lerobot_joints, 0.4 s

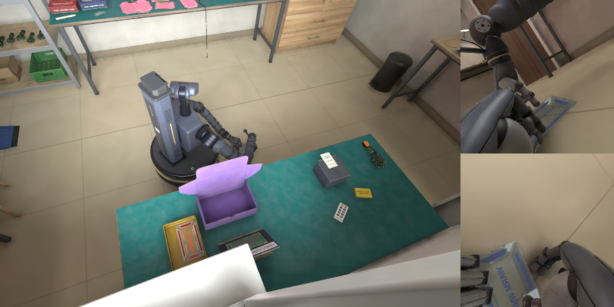R joints 32 44 -54 88 45 -74 48, 476 -269 28, -46 10 -88, 86 -19 -47, 39, tips 15 20 125, 24 73 125, 7 74 126, -10 40 66, -22 40 60. L joints 51 1 -118 54 55 30 15, 431 -199 13, 7 -64 -76, -24 73 -64, 0, tips 21 -44 80, 17 -48 125, 6 -43 74, -10 -40 67, -22 -39 59. Torso joints 22. Base. Camera -531 -927 1784, 41 35 -84, 72 -69 6
{"right_j1.pos": 32.2, "right_j2.pos": 43.7, "right_j3.pos": -53.8, "right_j4.pos": 87.8, "right_j5.pos": 45.0, "right_j6.pos": -73.6, "right_j7.pos": 48.3, "right_grip.pos": 40, "right_thumb_x.pos": 15.3, "right_thumb_y.pos": 19.9, "right_thumb_z.pos": 124.5, "right_index_x.pos": 23.5, "right_index_y.pos": 73.4, "right_index_z.pos": 125.2, "right_middle_x.pos": 6.6, "right_middle_y.pos": 73.9, "right_middle_z.pos": 125.5, "right_ring_x.pos": -10.0, "right_ring_y.pos": 39.8, "right_ring_z.pos": 65.8, "right_little_x.pos": -21.6, "right_little_y.pos": 39.6, "right_little_z.pos": 59.6, "left_j1.pos": 51.1, "left_j2.pos": 1.2, "left_j3.pos": -118.0, "left_j4.pos": 54.3, "left_j5.pos": 55.3, "left_j6.pos": 29.9, "left_j7.pos": 14.7, "left_grip.pos": 0, "left_thumb_x.pos": 21.0, "left_thumb_y.pos": -43.9, "left_thumb_z.pos": 80.4, "left_index_x.pos": 17.5, "left_index_y.pos": -48.2, "left_index_z.pos": 124.7, "left_middle_x.pos": 5.9, "left_middle_y.pos": -43.5, "left_middle_z.pos": 74.4, "left_ring_x.pos": -10.3, "left_ring_y.pos": -40.1, "left_ring_z.pos": 66.6, "left_little_x.pos": -22.1, "left_little_y.pos": -39.2, "left_little_z.pos": 59.4, "t1.pos": 22.1, "forward.pos": 0.0, "left.pos": 0.0, "turn_left.pos": 0.0}

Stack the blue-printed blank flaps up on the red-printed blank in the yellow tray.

{"right_j1.pos": 39.2, "right_j2.pos": 36.1, "right_j3.pos": -55.3, "right_j4.pos": 75.1, "right_j5.pos": 52.1, "right_j6.pos": -86.5, "right_j7.pos": 44.1, "right_grip.pos": 40, "right_thumb_x.pos": 15.4, "right_thumb_y.pos": 19.8, "right_thumb_z.pos": 124.6, "right_index_x.pos": 23.6, "right_index_y.pos": 73.4, "right_index_z.pos": 125.2, "right_middle_x.pos": 6.6, "right_middle_y.pos": 74.0, "right_middle_z.pos": 125.6, "right_ring_x.pos": -10.1, "right_ring_y.pos": 39.8, "right_ring_z.pos": 65.8, "right_little_x.pos": -21.4, "right_little_y.pos": 39.6, "right_little_z.pos": 59.7, "left_j1.pos": 51.0, "left_j2.pos": 1.2, "left_j3.pos": -118.0, "left_j4.pos": 54.2, "left_j5.pos": 55.3, "left_j6.pos": 29.9, "left_j7.pos": 14.7, "left_grip.pos": 0, "left_thumb_x.pos": 21.3, "left_thumb_y.pos": -44.7, "left_thumb_z.pos": 80.8, "left_index_x.pos": 16.5, "left_index_y.pos": -49.3, "left_index_z.pos": 124.7, "left_middle_x.pos": 5.9, "left_middle_y.pos": -43.4, "left_middle_z.pos": 74.5, "left_ring_x.pos": -10.3, "left_ring_y.pos": -40.1, "left_ring_z.pos": 66.5, "left_little_x.pos": -22.1, "left_little_y.pos": -39.2, "left_little_z.pos": 59.5, "t1.pos": 22.1, "forward.pos": 0.0, "left.pos": 0.0, "turn_left.pos": 0.0}
